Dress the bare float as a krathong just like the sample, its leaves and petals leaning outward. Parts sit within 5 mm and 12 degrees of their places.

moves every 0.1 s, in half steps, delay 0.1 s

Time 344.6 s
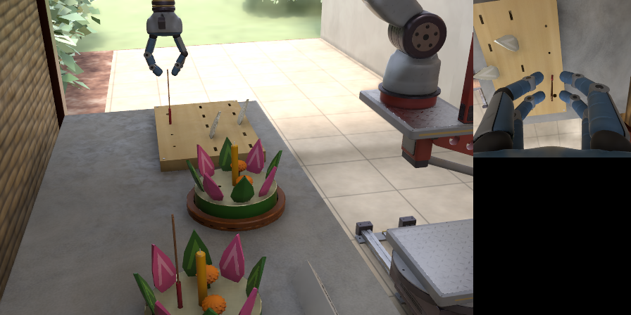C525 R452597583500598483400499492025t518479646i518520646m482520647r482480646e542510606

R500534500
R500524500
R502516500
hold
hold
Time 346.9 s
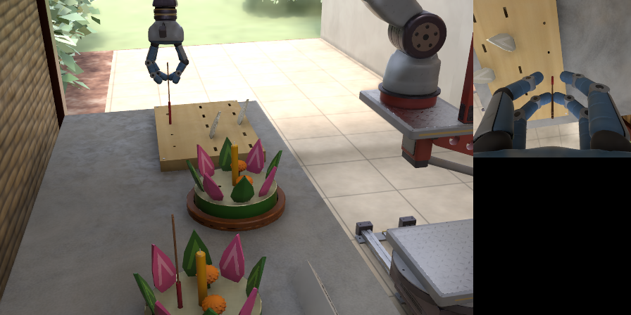C525 R452598583499598482400498493025t518479646i518520646m482507641r482493641e543509606

R503458492
R507442483500498500500
R517432460
R527430433500498500500
R537438409500496498500
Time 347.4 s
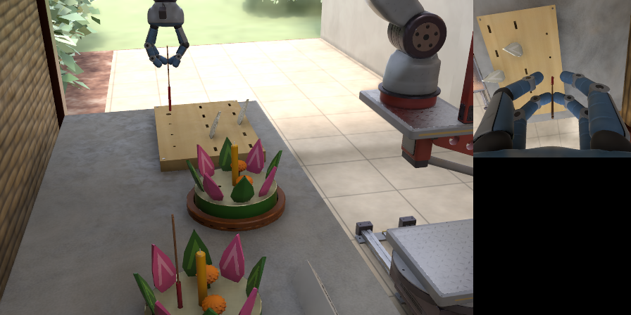C525 R455584576499598482400498492025t518479646i518520646m482507641r482493641e547505603

R543448396
R546458388502496498500
R549466384502496500500
R547474382500494500500
R547480382
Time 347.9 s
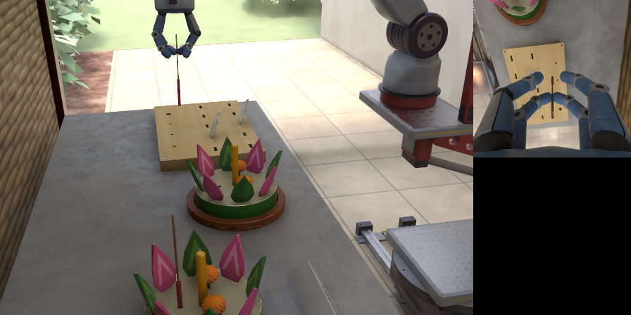C525 R467573545500599484401498488025t518479646i518520646m482507641r482493641e554501591

R547486382500496498500
R550492380500494498500
R550496380
R550502380498496500500
R550508380500496500500
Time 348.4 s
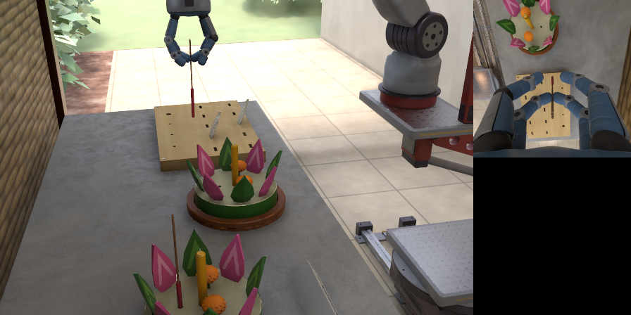C525 R479572515502599484401499484025t518479646i518520646m482507641r482493641e558504577

R547516382500494500500
R547524384
R544532390498496498500
R540546405
R530554424500498500500
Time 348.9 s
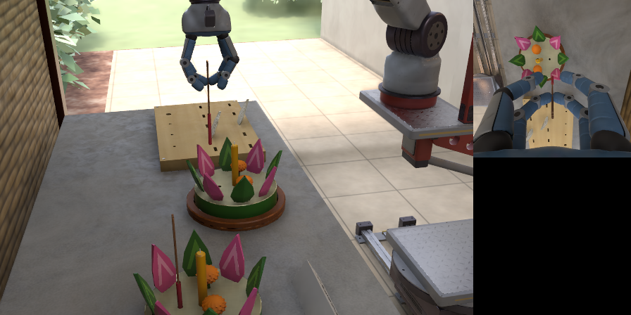C525 R489580488503599484402500481025t518479646i518520646m482507641r482493641e559513561

R520556451500498500500
R510554473500498500500
R503542492
R502528498
hold
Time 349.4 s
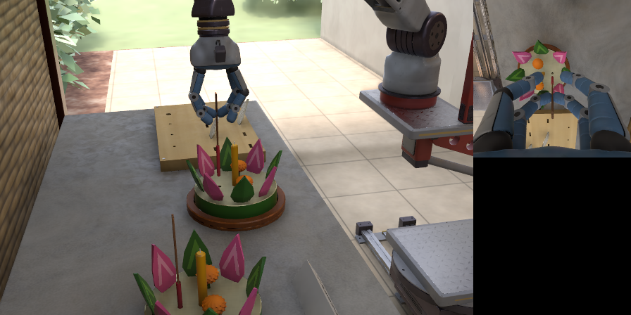C525 R491590483503599485402500480025t518479646i518520646m482507641r482493641e559517556

R498504500
R498500500
hold
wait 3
R500502498
R503504496500498500500
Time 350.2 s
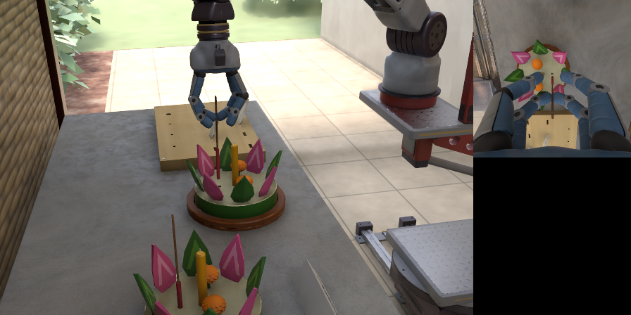C525 R491591483503599485402500480025t518479646i518520646m482507641r482493641e558518556

R503506492
R503506492500496500500
R502508490
R501508492500496500500
R501508494
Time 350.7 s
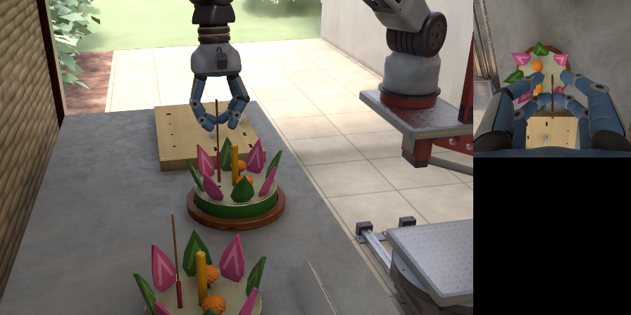C525 R492592481503599485402500478025t518479646i518520646m482507641r482493641e558519555

R500508498
R500506500
R500506500
R500506500
R500510500
